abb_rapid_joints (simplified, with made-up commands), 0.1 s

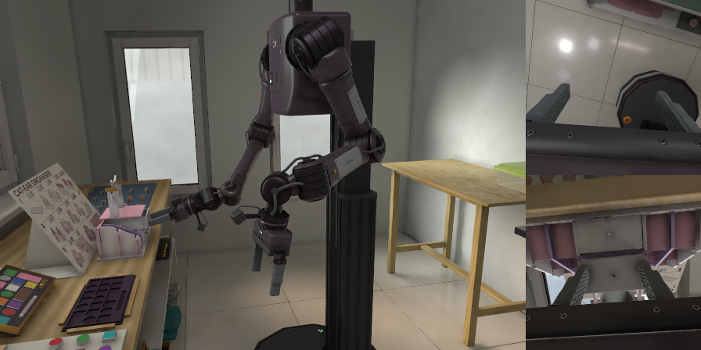R joints 8 23 -63 68 48 -7 -138, 540 -151 819, 96 2 -26, -2 100 0, 64. L joints -31 -8 42 116 -61 -68 30, 245 370 832, 17 3 -99, 17 -99 0, 110. Torso joints 851. Base. Camera 379 1151 1251, -17 -96 -22, -98 18 -3
T_ROB_R: MoveAbsJ [8.4,22.9,-63.3,68.3,48.4,-7.4,-137.7], v10, fine, tool0;
T_ROB_R: g_MoveTo 64.2;
T_ROB_L: MoveAbsJ [-30.7,-8.4,42.4,116.1,-60.7,-67.6,30.3], v10, fine, tool0;
T_ROB_L: g_MoveTo 110.0;
Set_torso [850.7];
Set_base [0.0,0.0,0.0];

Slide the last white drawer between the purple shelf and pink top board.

T_ROB_R: MoveAbsJ [9.3,22.4,-63.0,67.2,47.6,-7.4,-137.3], v50, fine, tool0;
